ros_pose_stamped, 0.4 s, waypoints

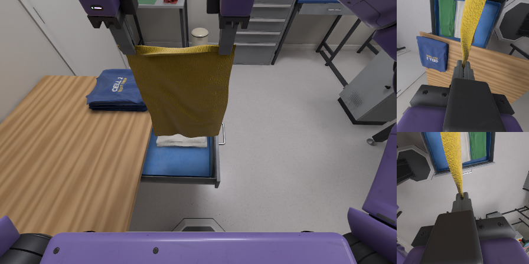R 486 -61 1288, 20 0 -98, 98 -1 20, 4. L 488 159 1288, 20 3 -98, -98 2 -20, 6. Base. Head 0 56. Camera 121 0 1481, 56 0 -83, 0 -100 0
right_pose: {position: {x: 0.4863, y: -0.0609, z: 1.2884}, orientation: {x: 0.707, y: 0.700, z: 0.070, w: 0.072}}
right_gripper: {position: 0.0045}
left_pose: {position: {x: 0.4885, y: 0.1594, z: 1.2875}, orientation: {x: -0.698, y: 0.709, z: -0.059, w: 0.081}}
left_gripper: {position: 0.0064}
base: {forward: 0.0000, left: 0.0000, turn_left: 0.000}
head: {pan: 0.000, tilt: 0.976}

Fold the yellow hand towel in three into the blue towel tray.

right_pose: {position: {x: 0.4909, y: -0.0342, z: 1.2694}, orientation: {x: 0.713, y: 0.694, z: 0.072, w: 0.070}}
right_gripper: {position: 0.0000}
left_pose: {position: {x: 0.4944, y: 0.1857, z: 1.2681}, orientation: {x: -0.694, y: 0.713, z: -0.047, w: 0.093}}
left_gripper: {position: 0.0067}
